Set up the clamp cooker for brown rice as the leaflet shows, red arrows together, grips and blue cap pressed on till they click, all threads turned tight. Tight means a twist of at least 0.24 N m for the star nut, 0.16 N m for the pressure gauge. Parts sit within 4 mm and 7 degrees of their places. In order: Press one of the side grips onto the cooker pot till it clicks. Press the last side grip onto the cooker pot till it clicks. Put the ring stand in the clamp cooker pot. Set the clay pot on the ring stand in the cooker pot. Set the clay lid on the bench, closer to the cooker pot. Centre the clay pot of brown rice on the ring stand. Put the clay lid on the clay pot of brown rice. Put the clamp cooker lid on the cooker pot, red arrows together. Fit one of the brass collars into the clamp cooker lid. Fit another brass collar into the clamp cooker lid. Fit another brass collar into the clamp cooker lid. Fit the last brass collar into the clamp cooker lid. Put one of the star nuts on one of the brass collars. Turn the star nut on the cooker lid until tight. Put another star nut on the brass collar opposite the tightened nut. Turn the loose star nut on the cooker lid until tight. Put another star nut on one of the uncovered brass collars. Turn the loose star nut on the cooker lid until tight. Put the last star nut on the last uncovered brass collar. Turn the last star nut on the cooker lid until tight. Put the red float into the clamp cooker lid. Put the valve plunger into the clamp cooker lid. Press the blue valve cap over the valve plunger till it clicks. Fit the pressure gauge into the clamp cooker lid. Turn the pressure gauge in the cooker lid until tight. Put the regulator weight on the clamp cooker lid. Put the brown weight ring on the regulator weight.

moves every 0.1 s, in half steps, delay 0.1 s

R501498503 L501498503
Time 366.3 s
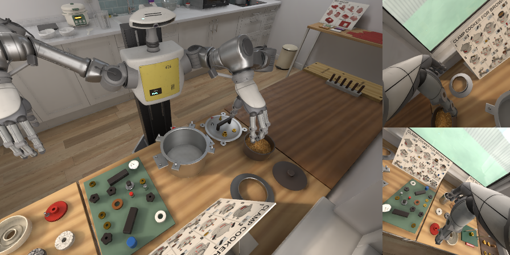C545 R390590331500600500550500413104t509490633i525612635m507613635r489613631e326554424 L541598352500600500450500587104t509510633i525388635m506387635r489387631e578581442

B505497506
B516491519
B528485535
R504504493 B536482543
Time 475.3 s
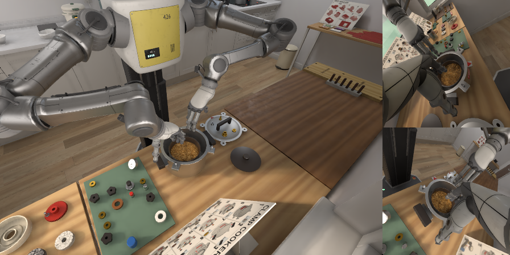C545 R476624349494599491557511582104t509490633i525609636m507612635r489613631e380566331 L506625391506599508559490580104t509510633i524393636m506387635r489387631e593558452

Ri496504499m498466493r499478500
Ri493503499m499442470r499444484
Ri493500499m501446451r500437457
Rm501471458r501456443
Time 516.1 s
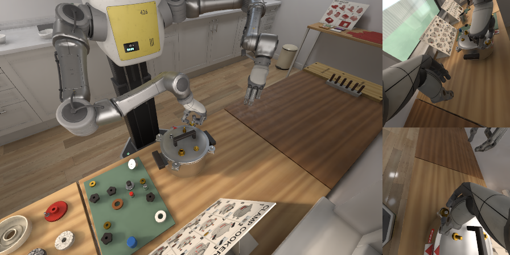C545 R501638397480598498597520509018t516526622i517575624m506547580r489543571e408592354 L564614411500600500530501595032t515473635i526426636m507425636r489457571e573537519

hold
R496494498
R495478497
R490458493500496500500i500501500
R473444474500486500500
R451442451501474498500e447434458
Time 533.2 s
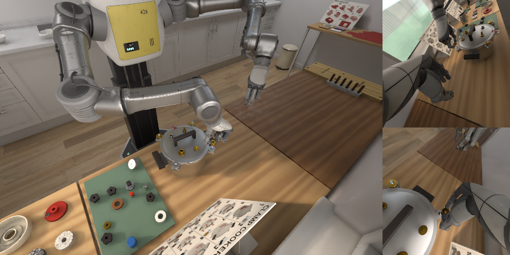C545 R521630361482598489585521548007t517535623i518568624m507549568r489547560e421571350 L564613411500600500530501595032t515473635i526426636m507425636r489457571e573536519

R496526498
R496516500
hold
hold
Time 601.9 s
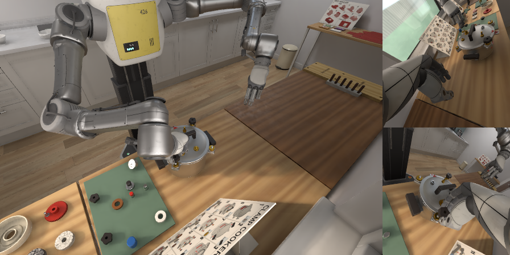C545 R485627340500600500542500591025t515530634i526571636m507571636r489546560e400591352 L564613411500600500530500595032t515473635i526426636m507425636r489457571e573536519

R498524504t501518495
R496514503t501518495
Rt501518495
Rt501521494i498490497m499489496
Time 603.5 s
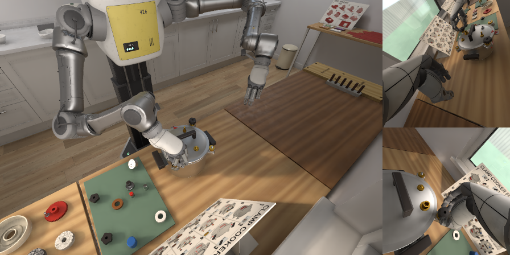C545 R485631341500600501587500450025t515529634i526570635m507570635r489546560e384617370 L564613411500600500530500595032t515473635i526426636m507425636r489457571e573536519

R498502499497578501500t500508498i499497499m500497499
R498502499497540501500t500501500i500501500m500501500
R497502501t500501500
R497502501499504502500t500501500i500502500m500501500
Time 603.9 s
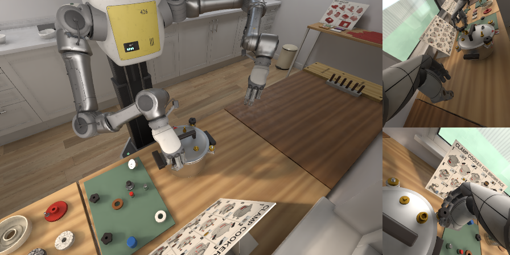C545 R485631341501600500554500416028t515527634i526571635m507571635r489546560e396624379 L564614411500600500530500595032t515473635i526426636m507425636r489457571e573536518

Rt500500499m500501500
Rt500498500i500503500m500503500
Rt499495499i500507500m500508500r500499503
Rt499494500m500507500r500498506
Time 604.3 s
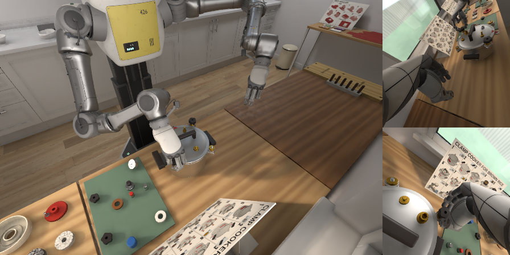C545 R485632341500600500554500416034t514525634i526575635m507575635r489546561e396624379 L564613411500600500530500595032t515473635i526426636m507425636r489457571e573536519

Rt500497500m500504500r500497507
R496498500500492500500r500498507
R497498501500454500500t500501500r500500505
R498498499500410500500t500501500
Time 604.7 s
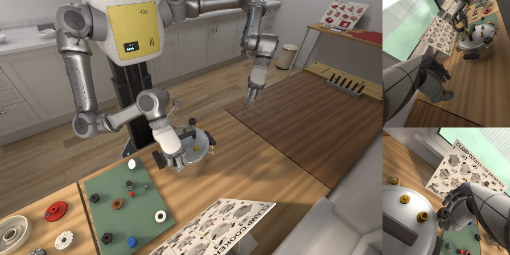C545 R485632341499600500564500423041t514522634i526579635m507579635r489543569e393623377 L564614411500600500530500595032t515473635i526426636m507425636r489457571e573536519

R496498498501388498500i499500500r500500502
R494496499504382497500
R496496500504384497500
R497496501504384497500
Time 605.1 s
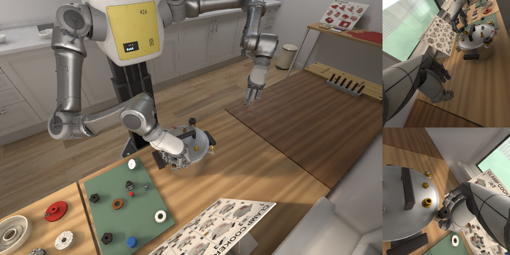C545 R485632340498600499600502494041t514522634i525579635m507579635r489543571e382611364 L564613411500600500530500595032t515473635i526426636m507425636r489457571e573536519

R499496502504384497500e527428444
R498494499504382497500
R499494502503382499500
R499494502503382499500
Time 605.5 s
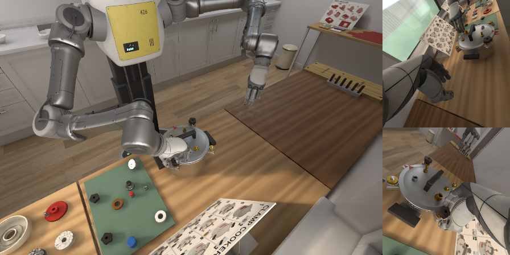C545 R485632340500600499572501570041t514522634i525579635m507579635r489543571e390596353 L564613411500600500530500595032t515473635i526426636m507425636r489457571e573536519

R501496503503382499500
R501496503502382501500e611414482
R500496504501382503500e610390481
R499494502501384503500e609380490
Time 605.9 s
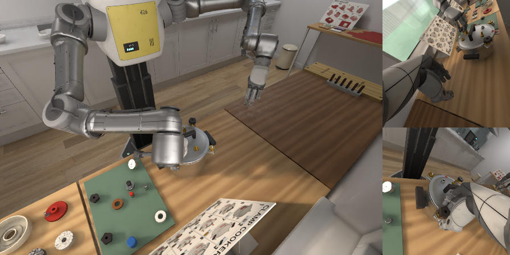C545 R485632341501600499506501600041t514522634i525579635m507579635r489543571e405586350 L564614411500600500530500595032t515473635i526426636m507425636r489457571e573536519

R497494501501384503500e601390506
R497494501499384502500t500502500m500498500e596402515
R497494501499382502500t501505500i500496500m500495500e577414521
R496494500499390502500t501508500i500492500m500492500e554440517
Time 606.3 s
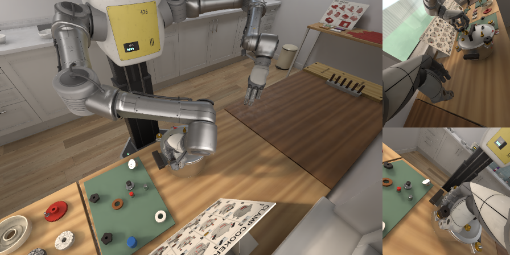C545 R486632341501600500423501564037t514524634i525578635m507577635r489543571e427559350 L564614411500600500530500595032t515473635i526426636m507425636r489457571e573536519

R493494501499430502500t501509500i500490500m500495500
R493496501499480502500t501503500i500496500m500495500
R496496500500540500500t500504499i500499500m500498499
R497498501500588500500t501515495i499495498m500493497r500501498e488510496
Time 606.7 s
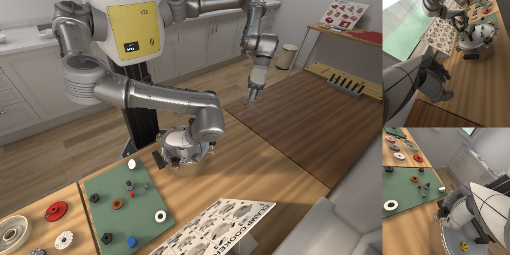C545 R485631341500600500412500548028t515528634i526573636m507572636r489543571e429556350 L564613411500600500530500595032t515473635i526426636m507425636r489457571e573536519

R496498500500612500500t502525492i499490497m499489495r500500497
R496498500500618500500t503527491i498487496m499487495r500500497e444504477
R495496502501618498500t502527491i498487496m499486495r500500497
R495496502501618498500t502527491r500500497e406498468
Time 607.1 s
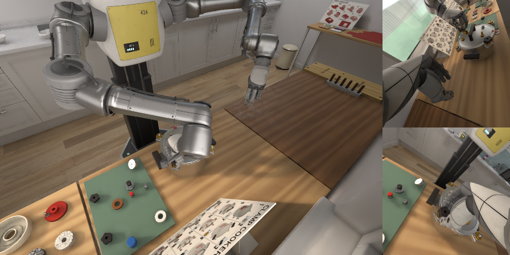C545 R485631340499600499475501597025t515530634i525572635m506571635r489543568e417556345 L564614411500600500530500595032t515473635i526426636m507425636r489457571e573536519

R495496502501618498500t502527491m500487495r500500497
R496496503501618498500t502527490r500501497e393484475
R497496501502618496500t502527490r500501497
R497496501500614496500t502527490r500501497e405462488
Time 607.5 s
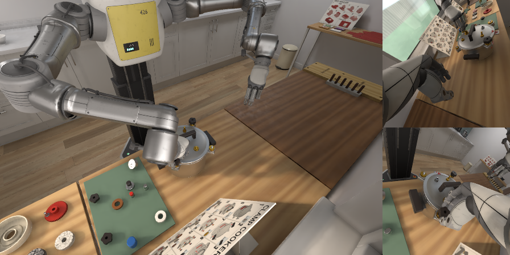C545 R485632340498600499555502583025t515530634i526572635m507571635r489544564e395552340 L564613411500600500530500595032t515473635i526426636m507425636r489457571e573536519

R497496501500598496500t502527490r500501497
R497496501500580496500t502527491
R499496502499570497500t502526491r500501498e479446500
R499496502499566497500t502526491r500501499e484466500
